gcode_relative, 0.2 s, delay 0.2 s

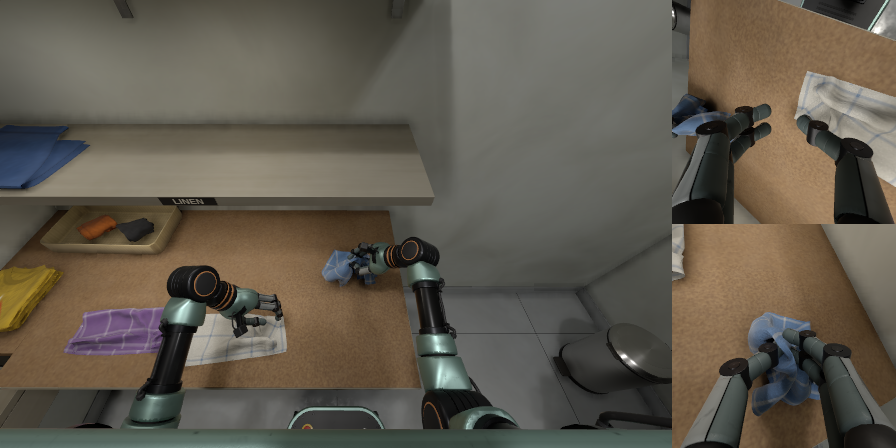R 545 -54 923, 37 60 -71, 93 -24 27, 0, tips 0 -4 146, 12 7 147, -12 7 148. L 368 177 930, 4 -43 -90, -35 84 -42, 28, tips 0 23 145, 12 -22 146, -12 -22 146. Base. Head 0 50. Camera 130 1 1593, 64 0 -77, 0 -100 0

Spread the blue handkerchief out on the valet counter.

T1 G91 G1 X-10.9 Y0.5 Z18.4 A2.3 B-0.9 C-0.1 S0.0
T2 G91 G1 X-1.7 Y0.9 Z1.3 A-3.9 B2.4 C5.8 S28.2
